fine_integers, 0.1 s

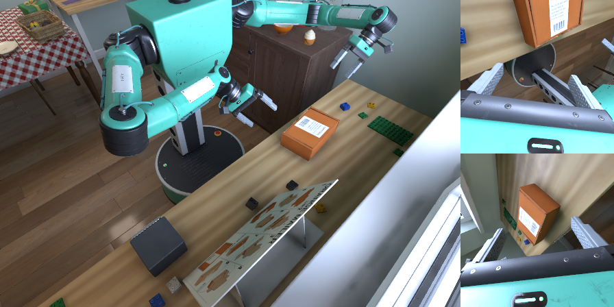R 452 34 174, 58 48 -66, -50 -43 -75, 110. L 503 425 218, -16 -56 -81, -25 -78 58, 110. Base. Camera 921 -489 804, -50 40 -77, 64 77 -2
45219,3394,17406,-21152,9755,-4562,10979,50346,42504,21802,24977,-3783,-1001,10979,0,0,0

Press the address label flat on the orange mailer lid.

45330,3497,17322,-21204,9736,-4540,10979,50411,42739,21650,24950,-3794,-1068,10979,1,-11,-4
